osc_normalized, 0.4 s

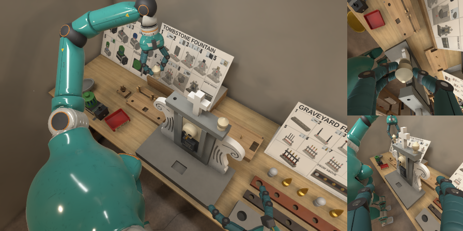R 331 -296 429, 28 84 -47, 95 -32 0, 126, tips 0 -75 145, 12 74 147, -12 74 147. L 427 263 402, -6 -25 -97, 97 -24 0, 28, tips 0 23 145, 12 -22 147, -12 -23 147. Base. Camera 107 -317 1063, 31 45 -83, 82 -57 0

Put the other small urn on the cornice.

[0.000, 0.000, 0.000, 0.000, 0.000, 0.000, -1.00, 0.000, 0.000, 0.000, 0.000, 0.000, 0.000, 0.000, 0.000, 0.000, 0.009, -0.401, 0.417, 0.007, -0.001, 0.440, 0.78, 0.000, 0.000, 0.000, 0.000, 0.000, 0.000, 0.000, 0.000, 0.000, 0.000, 0.000, 0.000]
